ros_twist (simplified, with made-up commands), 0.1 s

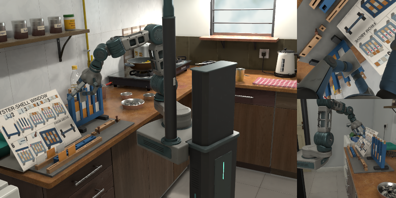R 454 276 1067, 47 18 -87, 81 30 50, 0, tips 0 6 148, 126 0 136, 0 20 158, -127 0 135. Base. Camera -1015 1099 1548, 73 -62 -30, -66 -75 -4

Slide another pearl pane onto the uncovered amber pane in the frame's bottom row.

twist: {linear: {x: 0.140, y: -0.191, z: 0.079}, angular: {x: 0.00, y: 0.00, z: 0.00}}
gripper: {position: 0.000}
thumb: {thumb_x: 0.000, thumb_y: 0.000, thumb_z: 0.000}
index: {index_x: 0.000, index_y: 0.000, index_z: 0.000}
middle: {middle_x: 0.000, middle_y: 0.000, middle_z: 0.000}
ring: {ring_x: 0.000, ring_y: 0.000, ring_z: 0.000}
cmd_vel: {linear: {x: 0.000, y: 0.000}, angular: {z: 0.00}}
